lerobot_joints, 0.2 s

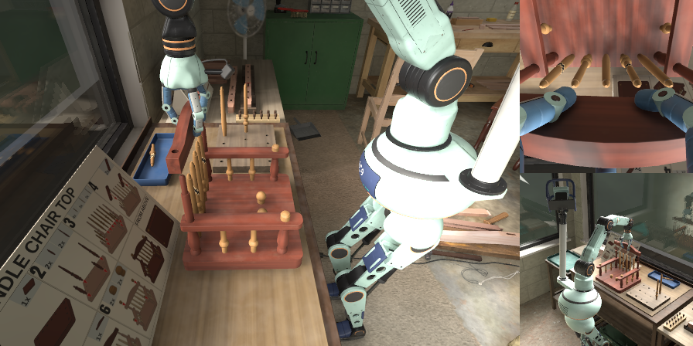R joints -11 32 73 -1 69 -48, 572 113 322, 0 0 -100, 50 86 0, 46, tips 0 -40 148, 32 20 147, -15 8 149. Torso joints 301. Base. Camera 439 707 633, -3 -79 -61, -100 3 1
{"j1.pos": -11.2, "j2.pos": 32.2, "j3.pos": 72.6, "j4.pos": -1.1, "j5.pos": 69.0, "j6.pos": -48.3, "grip.pos": 33, "thumb_x.pos": 0.0, "thumb_y.pos": -39.5, "thumb_z.pos": 147.8, "index_x.pos": 31.6, "index_y.pos": 19.5, "index_z.pos": 146.8, "middle_x.pos": -14.9, "middle_y.pos": 7.8, "middle_z.pos": 149.0, "t1.pos": 301.1, "forward.pos": 0.0, "left.pos": 0.0, "turn_left.pos": 0.0}

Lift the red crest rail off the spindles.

{"j1.pos": -11.7, "j2.pos": 29.8, "j3.pos": 76.8, "j4.pos": -1.5, "j5.pos": 67.6, "j6.pos": -48.1, "grip.pos": 22, "thumb_x.pos": 0.0, "thumb_y.pos": -37.8, "thumb_z.pos": 147.0, "index_x.pos": 25.1, "index_y.pos": 20.3, "index_z.pos": 145.6, "middle_x.pos": -3.0, "middle_y.pos": 1.7, "middle_z.pos": 143.2, "t1.pos": 301.2, "forward.pos": 0.1, "left.pos": 0.0, "turn_left.pos": 0.0}
